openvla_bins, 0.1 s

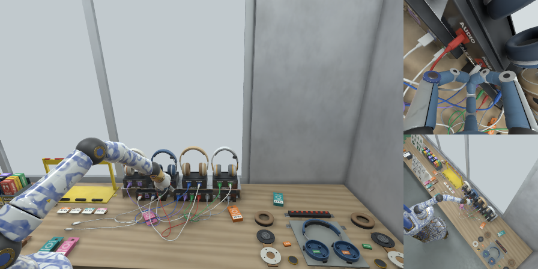R -191 301 1205, 16 54 83, 91 -41 9, 2, tips 0 -11 133, 7 3 130, -7 5 134. Base. Camera 784, -4 -94 -33

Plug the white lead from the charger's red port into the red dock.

128 128 127 128 128 128 0 128 128 128 128 128 128 128 128 128 128 128 128
